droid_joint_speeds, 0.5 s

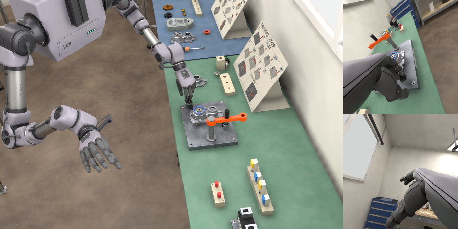R joints 2 25 129 146 50 -109, 569 -330 464, 88 -15 -44, 32 -50 80, 96, tips 15 -12 123, 26 105 124, 5 106 125, -16 106 122, -40 102 103. L joints -43 41 113 40 -28 -13, 252 395 87, 1 0 -100, -92 38 -1, 35, tips 15 -20 125, 23 -72 125, 5 -67 123, -11 -40 66, -27 -38 59. Torso joints 681. Base. Camera 1238 -794 1333, -51 56 -66, 78 63 -7

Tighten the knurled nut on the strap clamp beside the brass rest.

[0.00, 0.01, 0.00, 0.00, 0.00, 0.00, 0.00, 0.000, 0.000, 0.000, 0.000, 0.000, 0.000, 0.000, 0.000, 0.000, 0.000, 0.000, 0.000, 0.000, 0.000, 0.000, 0.16, 0.03, -0.09, 0.15, -0.08, -0.09, 0.59, 0.000, 0.000, 0.000, 0.002, -0.004, 0.002, 0.000, -0.008, 0.002, 0.000, 0.000, 0.000, 0.000, 0.000, 0.000, 0.000, 0.000, 0.000, 0.000]
